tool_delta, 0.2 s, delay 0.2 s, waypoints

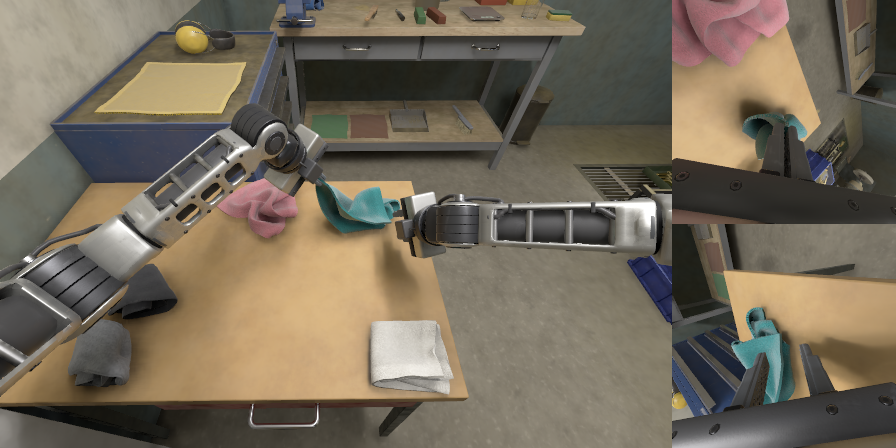R 139 480 418, -19 74 64, 21 67 -71, 37. L -37 397 472, 33 81 49, 58 -58 57, 3. Base. Head 0 49. Camera 1347, 0 75 66, 100 0 0

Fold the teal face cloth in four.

R500500499499500501500 L482525437494514477502 B499500500 E499501
